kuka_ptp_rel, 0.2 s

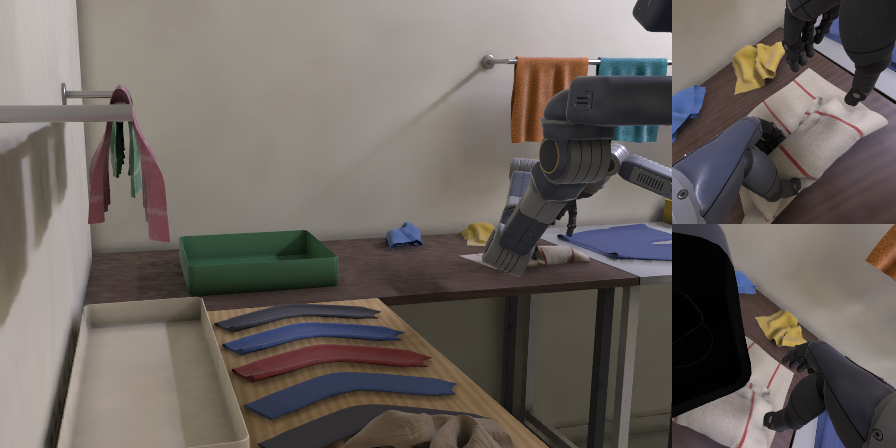R joints 30 57 -63 85 36 -68 32, 618 -95 85, 9 14 -99, 98 18 11, 78, tips 15 0 124, 21 93 126, 4 93 125, -13 94 122, -28 93 108. L joints 1 46 -32 74 20 -88 32, 566 16 27, -24 -15 -96, -97 8 23, 53, tips 15 -14 125, 21 -84 126, 4 -80 125, -12 -77 122, -28 -78 109. Torso joints 475. Base. Camera -1116 980 468, 95 -25 -19, -26 -97 0

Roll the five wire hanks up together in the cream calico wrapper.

R: PTP_REL {A1 -1.39, A2 2.66, A3 0.30, A4 -3.49, A5 2.23, A6 -0.99, A7 -2.53}
R: GRIP(78.7)
L: GRIP(50.8)
